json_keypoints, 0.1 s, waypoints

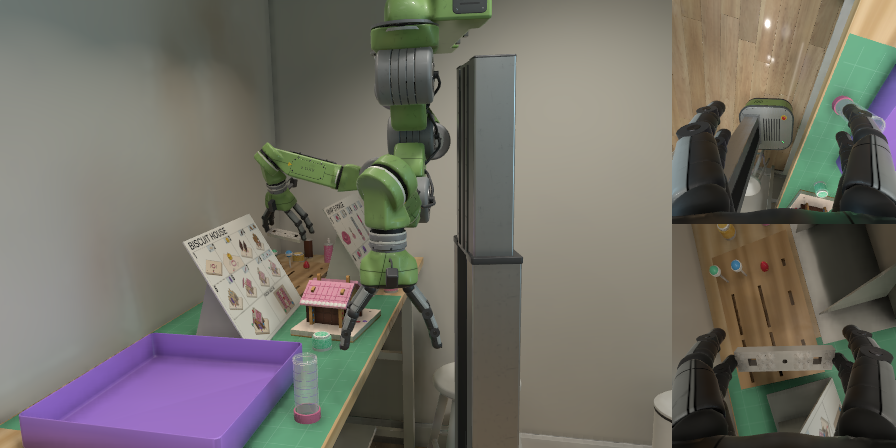R 415 -341 198, -9 -46 -89, -90 42 -12, 126, tips 18 -74 146, 18 74 146, -18 66 147, -18 -65 147. L 132 493 157, 0 0 -100, 100 1 0, 126, tips 18 74 147, 18 -74 147, -18 -74 147, -18 74 147. Base. Camera 160 1396 496, 6 -99 -16, -100 -5 -3
{"right": {"points": [425.7, -286.6, 304.5, 480.2, -372.1, 207.2, 349.0, -310.3, 189.2], "thumb": [18.3, -73.5, 146.4], "index": [18.4, 73.8, 146.3], "middle": [-18.4, 66.4, 147.1], "ring": [-18.4, -65.3, 147.2]}, "left": {"points": [132.4, 493.3, 276.6, 205.4, 493.4, 156.6, 59.4, 492.3, 156.5], "thumb": [18.4, 74.0, 146.6], "index": [18.4, -74.1, 146.5], "middle": [-18.4, -74.1, 146.5], "ring": [-18.4, 74.1, 146.5]}, "base": [0.0, 0.0, 0.000]}

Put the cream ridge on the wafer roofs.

{"right": {"points": [416.5, -254.8, 304.9, 471.4, -341.4, 208.8, 340.6, -279.3, 189.2], "thumb": [18.3, -75.2, 146.2], "middle": [-18.4, 57.0, 149.3], "ring": [-18.4, -55.6, 149.3]}, "left": {"points": [132.2, 492.5, 276.9, 205.4, 492.7, 157.0, 59.3, 491.6, 156.8]}, "base": [-0.2, 0.1, 0.000]}
